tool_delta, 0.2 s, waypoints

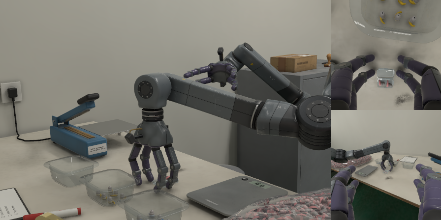R 154 232 1586, -42 12 -90, -90 2 43, 151, tips 22 -87 176, 22 87 176, -22 87 176, -22 -87 176. L -47 451 1184, -2 100 -2, -68 0 74, 58, tips 22 39 176, 22 -38 176, -22 -38 176, -22 39 176. Camera 469, -1 20 98, 100 3 0

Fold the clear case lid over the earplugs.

R500500501 L500500502500500500490t500495500i500505500m500504500r500495500
